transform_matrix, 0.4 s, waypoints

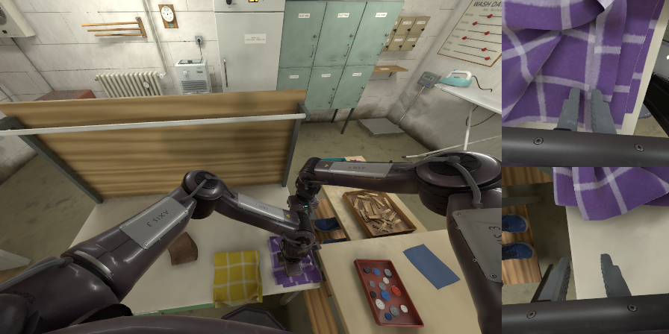R 534 -136 887, -1 0 -100, -27 96 0, 36. L 347 -95 821, 0 -1 -100, -96 -27 0, 13. Base. Head 9 45. Camera 138 11 1551, 70 11 -71, 15 -99 0
right matrix: -0.962 -0.274 -0.005 0.534 -0.274 0.962 0.001 -0.136 0.005 0.002 -1.000 0.887; gripper: 0.036
left matrix: 0.274 -0.962 0.001 0.347 -0.962 -0.274 -0.006 -0.095 0.006 0.001 -1.000 0.821; gripper: 0.013
base: 0.000 0.000 0.000
head: 0.149 0.779

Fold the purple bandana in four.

left matrix: 0.274 -0.962 0.002 0.347 -0.962 -0.274 -0.007 -0.095 0.007 0.000 -1.000 0.819
